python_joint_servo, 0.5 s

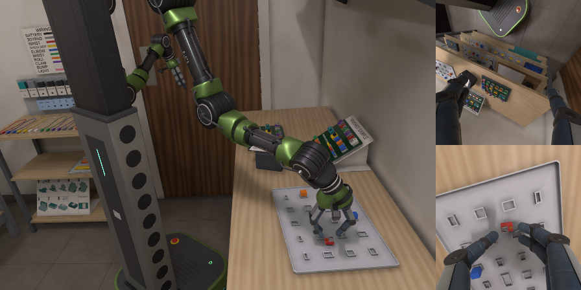R joints 97 17 68 26 -57 134, 53 -753 54, -3 4 -100, -50 86 5, 32, tips 0 -25 145, 12 24 147, -12 24 147. L joints 6 -3 130 0 -101 -132, 441 189 270, 0 -48 -88, 68 64 -35, 126, tips 0 75 145, 12 -74 147, -12 -74 147. Torso joints 754. Base. Camera -616 -990 679, 66 61 -44, 64 -76 -10
right.servo_j([1.690, 0.294, 1.192, 0.452, -0.988, 2.336])
right.gripper.move(0.032)
right.move_thumb(0.000, -0.025, 0.145)
right.move_index(0.012, 0.024, 0.147)
right.move_middle(-0.012, 0.024, 0.147)
left.servo_j([0.099, -0.057, 2.263, -0.003, -1.755, -2.299])
left.gripper.move(0.126)
left.move_thumb(0.000, 0.075, 0.145)
left.move_index(0.012, -0.074, 0.147)
left.move_middle(-0.012, -0.074, 0.147)
torso.move(0.754)
base.move(0.000, 0.000, 0.000)

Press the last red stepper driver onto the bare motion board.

right.servo_j([1.692, 0.317, 1.073, 0.492, -0.900, 2.286])
right.gripper.move(0.031)
right.move_thumb(0.000, -0.025, 0.146)
right.move_middle(-0.012, 0.023, 0.147)
